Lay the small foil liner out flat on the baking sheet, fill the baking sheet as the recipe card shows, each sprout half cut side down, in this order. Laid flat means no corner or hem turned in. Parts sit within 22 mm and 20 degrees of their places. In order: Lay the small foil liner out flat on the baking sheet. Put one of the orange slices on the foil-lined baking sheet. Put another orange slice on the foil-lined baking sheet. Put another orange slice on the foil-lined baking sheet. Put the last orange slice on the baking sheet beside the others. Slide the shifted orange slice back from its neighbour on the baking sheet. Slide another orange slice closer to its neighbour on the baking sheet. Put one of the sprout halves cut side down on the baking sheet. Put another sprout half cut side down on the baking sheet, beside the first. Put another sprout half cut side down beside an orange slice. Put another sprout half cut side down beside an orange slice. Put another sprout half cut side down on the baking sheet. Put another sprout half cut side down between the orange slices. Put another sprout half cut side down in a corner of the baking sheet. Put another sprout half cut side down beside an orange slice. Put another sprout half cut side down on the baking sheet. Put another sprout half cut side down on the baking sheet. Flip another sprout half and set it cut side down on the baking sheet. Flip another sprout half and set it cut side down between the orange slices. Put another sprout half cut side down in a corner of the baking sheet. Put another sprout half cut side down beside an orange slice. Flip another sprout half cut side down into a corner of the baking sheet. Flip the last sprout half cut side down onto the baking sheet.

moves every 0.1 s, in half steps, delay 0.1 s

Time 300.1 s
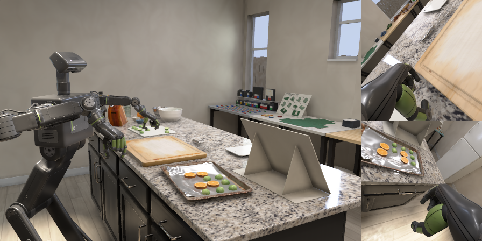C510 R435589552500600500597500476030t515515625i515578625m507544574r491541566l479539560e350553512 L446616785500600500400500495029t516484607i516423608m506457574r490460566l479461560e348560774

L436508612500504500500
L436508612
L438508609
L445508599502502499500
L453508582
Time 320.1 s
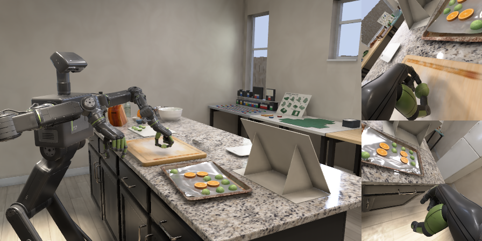C510 R435589552500600500597500476030t515515625i515578625m507544574r491541566l479539560e350553512 L476619677500600501403499523017t516476607i517433608m506456567r490458559l478459554e424550754

L528498373498530501500e567490406
L529496375499528498500e559494400
L529496375499526498500e550498398
L528496373499526498500e543504394
L529496375498526499500e534506393
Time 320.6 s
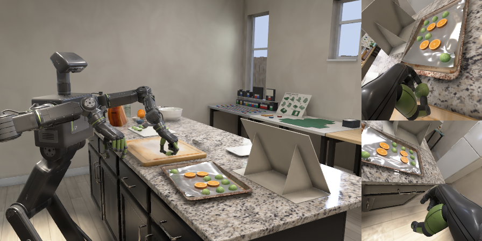C510 R435589552500600500597500476030t515515625i515578625m507544574r491541566l479539560e350553512 L485619642500600501412499547017t516476607i517433608m506456567r490458559l478459554e443547727

L531498375498524501500e526510387
L531498377498522501500e519518382
L530500379499520498500e508526383
L527514390499518498500e501536385
L521540419498514499500
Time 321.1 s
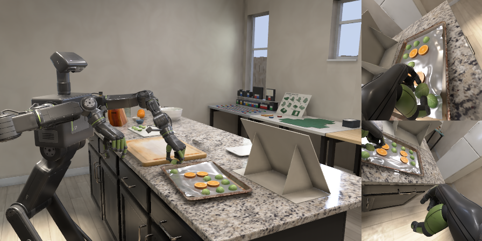C510 R435590552500600500597500476030t515515625i515578625m507544574r491541566l479539560e350553512 L493620607499600501424499565017t516476607i517433608m506456567r490458559l478459554e449550696

L515554452498508499500
L508552485
L505536503t500499499i500503499
L502516508499500498500t500499500i500501500
L499502504t500502500i500498500
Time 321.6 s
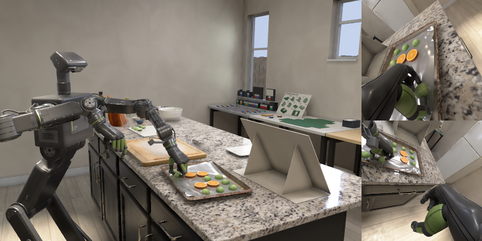C510 R435589552500600500597500476030t515515625i515578625m507544574r491541566l479539560e350553512 L496632598499600501428499569017t516476607i517433608m506456567r490458559l478459554e448561682

Lt500504500i500496500
Lt499508501i499491500m500500502r500500501l500500501
Lt499505499i499493499m500501504r500500502l500502503
Lt500502499m500501505r500499503
Lm500501505r500499503l501501503
